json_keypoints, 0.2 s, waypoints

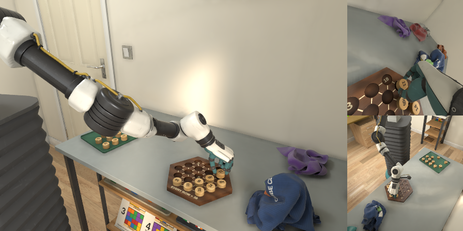R 230 -751 827, 0 0 -100, 3 -100 0, 16, tips 15 25 124, 15 67 125, 7 45 63, -10 43 56, -22 42 51. Base. Camera -492 -715 1359, 90 18 -40, 19 -98 -1
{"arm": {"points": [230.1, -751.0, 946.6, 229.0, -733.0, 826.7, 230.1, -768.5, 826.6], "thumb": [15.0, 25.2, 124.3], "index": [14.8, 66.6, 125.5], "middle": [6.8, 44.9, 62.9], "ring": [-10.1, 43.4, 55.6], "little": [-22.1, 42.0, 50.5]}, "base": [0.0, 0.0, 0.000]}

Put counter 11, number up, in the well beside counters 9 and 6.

{"arm": {"points": [230.6, -750.9, 946.1, 229.9, -740.5, 826.1, 230.5, -760.9, 826.1], "thumb": [16.0, 38.9, 121.2], "index": [16.7, 52.6, 121.4], "middle": [6.8, 45.0, 63.0], "ring": [-10.3, 43.7, 55.5], "little": [-21.7, 42.0, 50.5]}, "base": [0.1, 0.0, 0.000]}
